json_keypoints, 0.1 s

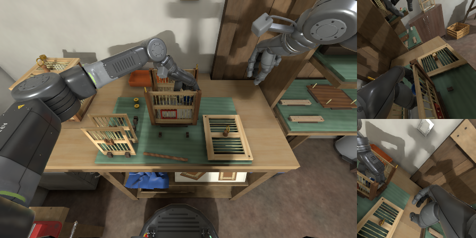R 460 -231 1123, 0 0 -100, 100 1 0, 20, tips 15 29 124, 24 64 125, 6 64 125, -10 40 66, -21 39 60. L 524 -29 968, -13 -3 -99, -18 98 0, 41, tips 14 -24 125, 21 -80 127, 3 -79 127, -10 -40 66, -21 -39 59. Base. Head 0 50. Camera 83 -1 1396, 62 0 -79, 0 -100 0
{"right": {"points": [460.6, -231.2, 1243.2, 440.4, -231.0, 1123.2, 480.2, -230.8, 1123.1], "thumb": [15.2, 29.3, 124.5], "index": [24.1, 64.0, 125.0], "middle": [6.3, 64.2, 125.1], "ring": [-9.9, 39.8, 65.9], "little": [-21.1, 39.0, 59.6]}, "left": {"points": [539.7, -26.2, 1086.7, 518.8, 0.7, 967.7, 529.5, -59.1, 967.9], "thumb": [14.2, -24.1, 125.2], "index": [21.1, -80.1, 127.0], "middle": [3.3, -79.4, 127.4], "ring": [-9.8, -40.1, 66.2], "little": [-21.5, -39.0, 59.4]}, "base": [0.0, 0.0, 0.000], "head": [0.001, 0.874]}

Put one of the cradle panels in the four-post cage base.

{"right": {"points": [460.5, -231.4, 1243.2, 440.4, -231.2, 1123.2, 480.1, -231.0, 1123.1], "thumb": [15.2, 29.8, 124.3], "index": [23.9, 63.7, 125.1], "middle": [6.6, 64.3, 125.3], "ring": [-10.0, 39.9, 66.1], "little": [-21.5, 39.0, 59.6]}, "left": {"points": [539.7, -26.3, 1089.2, 518.0, 5.3, 970.1, 530.3, -63.9, 970.3], "thumb": [14.7, -16.2, 124.6], "index": [23.2, -79.6, 125.5], "middle": [5.4, -81.1, 125.8], "ring": [-9.8, -40.2, 66.6], "little": [-21.3, -39.0, 59.3]}}
